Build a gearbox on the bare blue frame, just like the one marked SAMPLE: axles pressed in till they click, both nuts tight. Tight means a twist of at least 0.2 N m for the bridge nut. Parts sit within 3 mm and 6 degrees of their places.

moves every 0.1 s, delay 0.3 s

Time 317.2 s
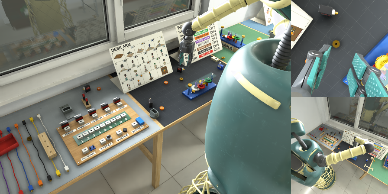C542 R552720582501600500589500454042e646591560

B500500576
B500500572
B500500568
B500500562
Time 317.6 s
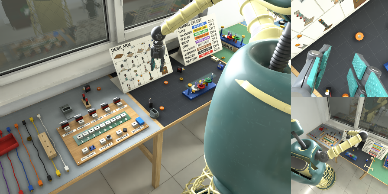C542 R502720561501600500598499479042e604591565

B500500554
R501499500 B500500546
B500500537
B500500528
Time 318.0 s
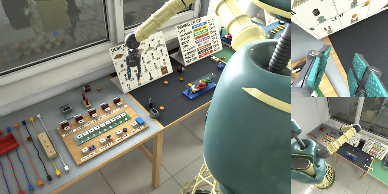C542 R473720540501600501600499497042e570591562

R501500500 B500500518
R501500501 B500500509
R502499501 B503500509
B510500521
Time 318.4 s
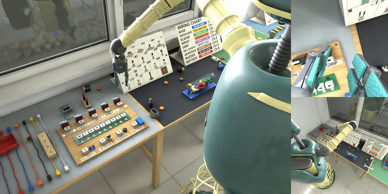C542 R462720531501600501600499504042e554591558

R498501499 B516501537
R495502498 B522501551
R496500497500500499500e499503501 B526501559
B528502564
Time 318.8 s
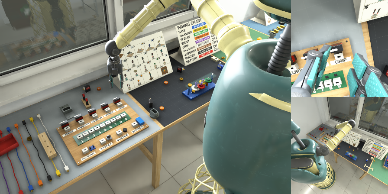C542 R449719522500600500599500511042e539591556

B528502565
B526502559
B522501550
R502498499 B517501537
